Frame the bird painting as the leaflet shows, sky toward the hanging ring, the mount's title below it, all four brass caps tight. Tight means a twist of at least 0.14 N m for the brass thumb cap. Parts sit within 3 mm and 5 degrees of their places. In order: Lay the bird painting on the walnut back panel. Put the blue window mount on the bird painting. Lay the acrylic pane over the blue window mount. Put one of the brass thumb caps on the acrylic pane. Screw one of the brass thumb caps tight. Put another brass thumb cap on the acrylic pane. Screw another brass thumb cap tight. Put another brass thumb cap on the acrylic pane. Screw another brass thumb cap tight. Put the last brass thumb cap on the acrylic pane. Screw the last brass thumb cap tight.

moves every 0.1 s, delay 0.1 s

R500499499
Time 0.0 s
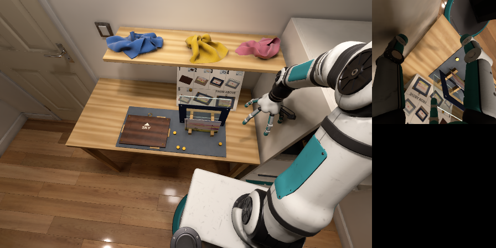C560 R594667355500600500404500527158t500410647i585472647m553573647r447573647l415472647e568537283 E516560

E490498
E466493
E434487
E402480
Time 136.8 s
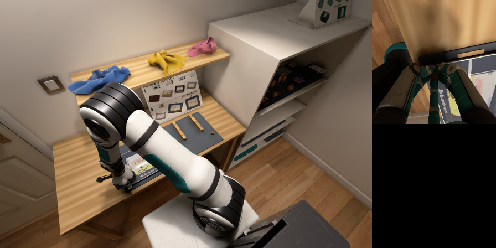C550 R425717327500600500565500576016t500485647i515495646m509514646r491513647l485495647e465563309 E468550

R502499500501552500500
R502499500501551500500
R502500500500551500500
R502500500500542500500
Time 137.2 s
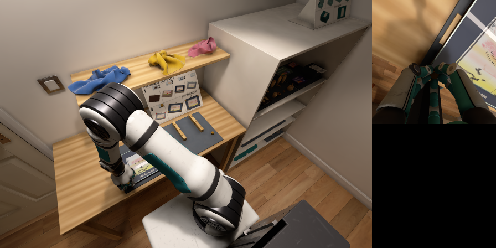C550 R425717327500600500600500497016t500485647i515495646m509513646r491513647l485495647e465563309 E468550

R502499500500521500500
hold
hold
Rt500508496i491505495m495493496r506491495l510503494
R502500500501498500500t500503499i496502498m498497499r502496498l504501498
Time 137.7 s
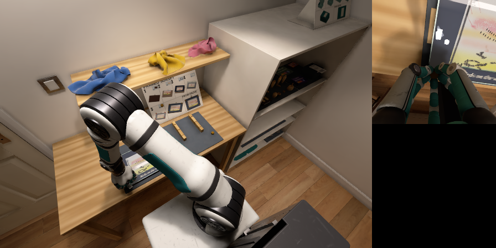C550 R425717327500600500598500478016t500485647i515495646m509514646r491513647l485495647e465563309 E468550

R502500500501491500500t500499500i500499500m500501500r500500499l499500500
R502499500500482500500i501499500r500501500
R502500500500467500500m501501500r500501500
R502500500500454500500t500499500i501500500r500501500l500500499
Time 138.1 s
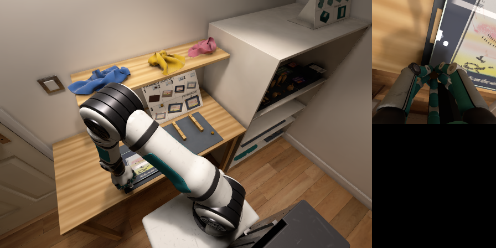C550 R425717327500600500600500499019t500483648i516494647m509515646r489514647l483494648e465563309 E468550

R502499499500449500500t500498500i503499500m502502500r499502500l498500500
R501499499500449500500t500493499i506498500m504505500r497505499l493498499
R501499500500449500500
R501499500500448500500t500497499m502503501r498503500l496499500
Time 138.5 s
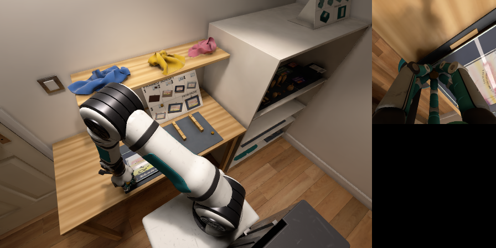C550 R425718327500600500573500569027t500478647i520493646m512518646r488517647l480493647e465563308 E468550

R501499500500448500500i501500500m501500501l499500500
R501498500500448500500
R501498500500448500500
R501499500500449500500l501500500
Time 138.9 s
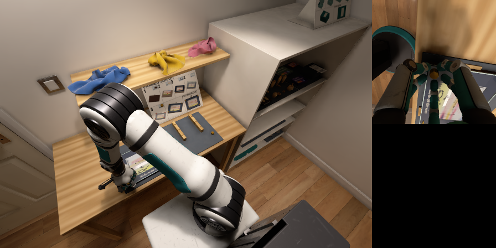C550 R425717327500600500501500600031t500476646i522493646m514519647r487519647l477493647e465563308 E468550

R501499500500449500500
R501499499500448500500
R501499499500448500500
R501499500500449500500
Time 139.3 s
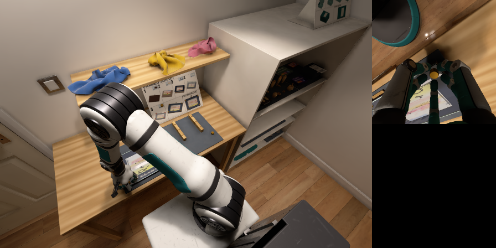C550 R425717327500600500437500578031t500476646i522493646m514519647r487519647l478493647e465563308 E468550

R501499500500449500500
R501499500500448500500
R501499500500448500500
R502499500500448500500
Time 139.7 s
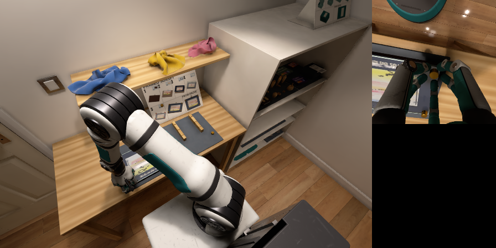C550 R425717327500600500400500500031t500476646i522493646m514519647r487519647l478493647e465563309 E468550

R502499499500448500500
R501499499500449500500
R501499500500449500500
R501499500500448500500
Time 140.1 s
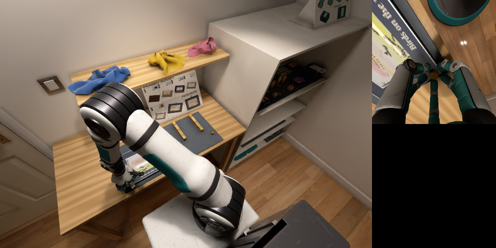C550 R425717327500600500430500429031t500476646i522493646m514519647r487519647l478493647e465563309 E468550

R501499500500448500500
R501499499500448500500
R501499499500449500500
R502499500500449500500
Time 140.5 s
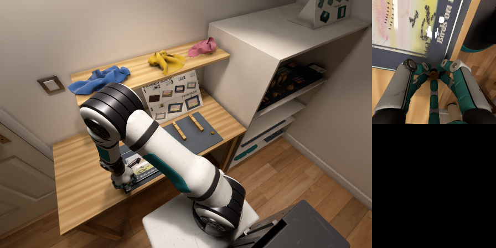C550 R425717327501600500502500400031t500476646i522493646m514519647r487519647l478493647e465563308 E468550

R502499500500448501500
R501498500500448501500
R501498500500459500500
R501499500500479500500
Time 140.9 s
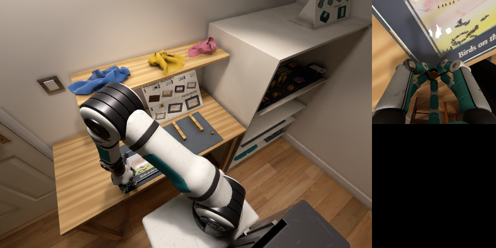C550 R425717327500600500571500430031t500476646i522493646m514519647r487519647l478493647e465563308 E468550

hold
hold
Rt500501500i499500500m499499500r501498500l502501500
R501499499500501500500t500504500i496502500m497496500r503495500l505502500
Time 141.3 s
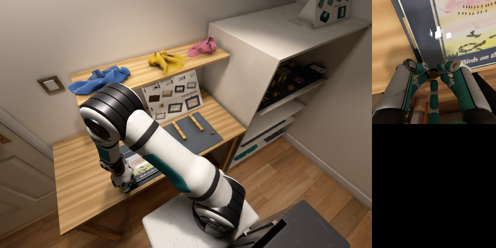C550 R425717327500600500579500438030t500477646i522493646m514518647r487519647l478493647e465563308 E468550

R501499499500502500500t500504500l505502500
R501499500500503500500t500505500i495502500m496495500r503495500l505502500
R501499500500509500500t500505500i495501500m496495500r504495500l505502500
R501499500500517500500t500505500i495501500m496495499r504495499l506502499
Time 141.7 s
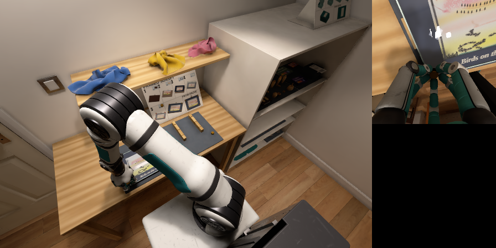C550 R425717327501600500574499432019t500482647i517495647m510514647r490514648l483495647e465563308 E468550

R502499500500532500500t500499500i495501500m499499499r501499499l501500499
R502500500500545500500t500502498i496502498m496496497r503495497l505501497
R501500500501550500500t500506497i493503495m493492495r506491495l510503495
R501500500501551500500t500510496i489505493m491489493r508487492l515504492
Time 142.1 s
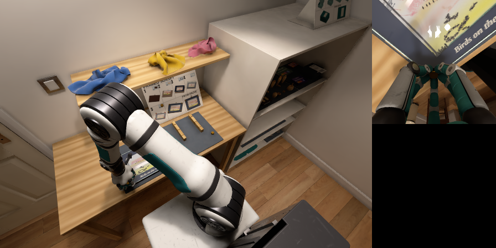C550 R425717327501600500522500402017t500483646i515495647m510513647r491514647l484495647e465563308 E468550

R501500500500552501500t500509496l515504492
R501499500500552500500r507487492
R501499500500552500500
R502500500500551500500
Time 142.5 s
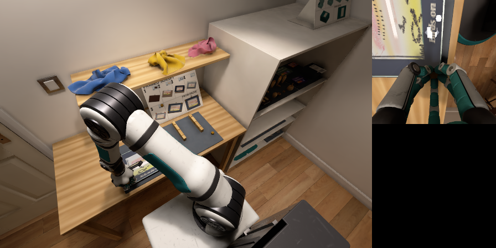C550 R425717327500600500445500416016t500484646i515495646m510512647r492513647l484495647e465563309 E468550

R502499500500551500500
R502499500500552500500
R502499500500552500500
R502499500500552500500
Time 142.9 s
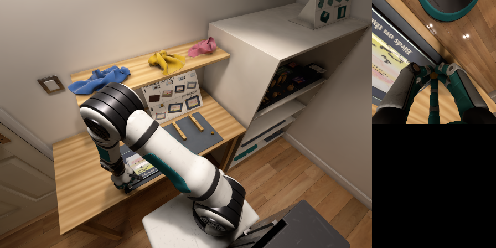C550 R425717327500600500402500480016t500484646i515495646m510512647r492513647l484495647e465563309 E468550

R502499500500551500500
R502499500500551500500i489504493m490490492r506486492
R502500500500552500500
R502500500500552500500
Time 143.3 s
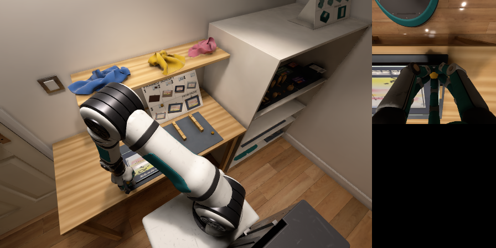C550 R425718327500600500417500556016t500484646i515495646m509512647r491513647l485495647e465563309 E468550

R502499499500551500500
R502499499500551500500
R502499500500552500500
R502499499500552500500
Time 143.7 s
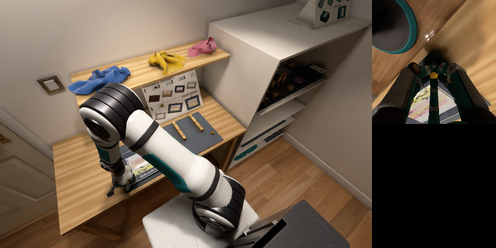C550 R425718327500600500482500598015t500484646i515495646m509512647r491513647l485495647e465563308 E468550

R502499499500552500500
R502499499500551500500
R502499499500551501500
R502499499500552501500
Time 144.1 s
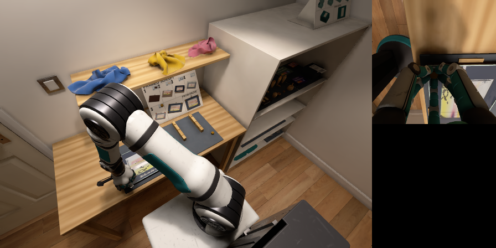C550 R425718327500600500549500587016t500484646i515495646m509512647r491513647l485495647e465563308 E468550

R502499499500552500500
R501500499500552500500
R501500499500551500500
R501499500500551500500
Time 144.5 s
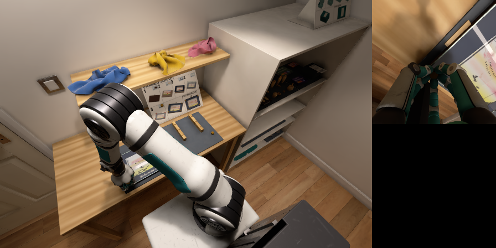C550 R425718327500600500599500517016t500484646i515495646m509512647r491512647l485495647e465563308 E468550

R501499500500542500500
R501499499500521500500
hold
hold
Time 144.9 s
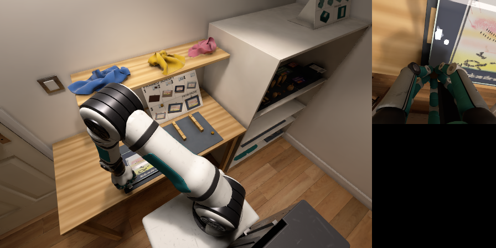C550 R425718327501600500598499479015t500484646i515495646m509512647r491512647l485495647e465563308 E468550

Rt500507496i492504496m492492495r506490494l511504494
R501499500500498500500t500503499i497501499m497497498r502496498l504501498
R501499500500492500500t500499500i500499500m500500499r499500500l499500500
R501500500500483501500m500500499
R501500499500468501500t500499500i501500500m501500500r500501500
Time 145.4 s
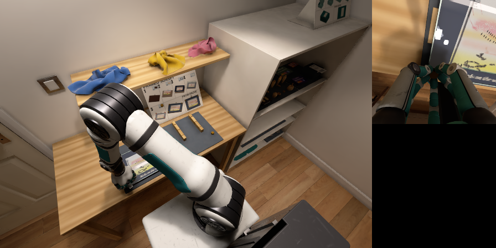C550 R425718327501600500599499488018t500482647i516495647m510514647r490513648l483495647e465563309 E468550

R501499499500455500500m501500500r500501500l499500500
R501499500500449500500t500498500i502499500m502502500r499503500l498499500
R501499500500448500500t500494499i505497499m504505499r496505499l494498499
R502499500500448500500t500495499i506497499m504505499r497505499l495498499
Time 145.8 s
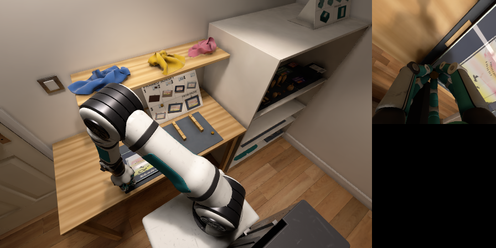C550 R425718327500600500589500545021t500481647i518495647m511515647r489514648l482495647e465563308 E468550

R502499500500449500500t500497500i503499500m502503500
R501499500500449501500r499501500
R501499500500448500500
R501498500500448500500
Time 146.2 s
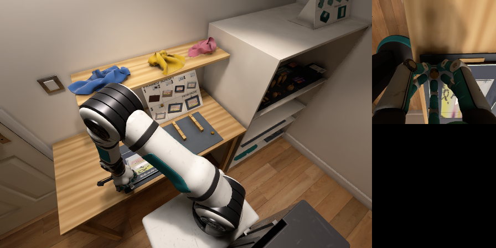C550 R425718327500600500521500598031t500476647i522493646m514519647r486519647l478493646e465563308 E468550

R501499499500448500500
R501499500500449500500
R501499500500449500500
R501499500500448500500l501500500
